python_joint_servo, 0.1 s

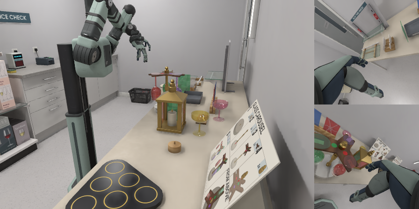R joints 162 -16 71 109 74 -47 66, 338 10 344, 0 0 -100, 63 -78 0, 78, tips 13 -6 104, 20 85 105, 6 85 105, -8 34 55. L joints 147 9 -96 113 -68 -12 -15, 294 558 358, 1 0 -100, -88 -48 -1, 78, tips 12 6 104, 20 -85 105, 6 -85 105, -8 -34 55. Torso joints 814. Base. Camera 520 -1304 513, -6 94 -33, 100 6 -1
right.servo_j([2.836, -0.283, 1.242, 1.908, 1.287, -0.819, 1.159])
right.gripper.move(0.078)
right.move_thumb(0.013, -0.006, 0.104)
right.move_index(0.020, 0.085, 0.105)
right.move_middle(0.006, 0.085, 0.105)
right.move_ring(-0.008, 0.034, 0.055)
left.servo_j([2.574, 0.160, -1.671, 1.971, -1.184, -0.205, -0.270])
left.gripper.move(0.078)
left.move_thumb(0.012, 0.006, 0.104)
left.move_index(0.020, -0.085, 0.105)
left.move_middle(0.006, -0.085, 0.105)
left.move_ring(-0.008, -0.034, 0.055)
torso.move(0.814)
base.move(0.000, 0.000, 0.000)

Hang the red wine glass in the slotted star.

finish()
